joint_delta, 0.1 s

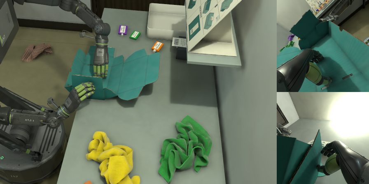R joints -1 13 -5 86 -19 49 47, 498 -150 891, 80 61 -3, 9 -6 99, 42, tips 15 19 125, 21 76 126, 4 75 125, -12 76 122, -28 78 109. L joints 64 29 -74 78 95 -61 -51, 503 50 817, 2 -1 -100, -1 100 -1, 68, tips 20 -3 124, 20 -86 125, 4 -87 125, -12 -86 122, -28 -88 109. Torso joints 393. Base. Camera 746 -1184 2028, -2 68 -74, 100 7 4

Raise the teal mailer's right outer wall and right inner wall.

R513533470527452463487501t500501500i500501500m500500500r500500500l500500500 L485497493488495508486497t494495500i501495499m500501500r500500500l500500500 B500500500
